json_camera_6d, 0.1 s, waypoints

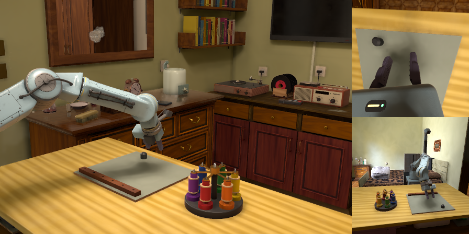R -60 107 1365, 23 72 66, 90 10 -42, 41. Base. Camera 527, 1 -97 -25
{"arm": {"position": [-0.060, 0.107, 1.365], "rotation": [0.372, -0.687, 0.625, 0.900, 0.101, -0.424], "gripper": 0.041}, "base": [0.000, 0.000, 0.000]}

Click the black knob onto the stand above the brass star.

{"arm": {"position": [-0.098, 0.111, 1.426], "rotation": [0.382, -0.695, 0.609, 0.892, 0.105, -0.440], "gripper": 0.041}, "base": [0.000, 0.000, 0.000]}
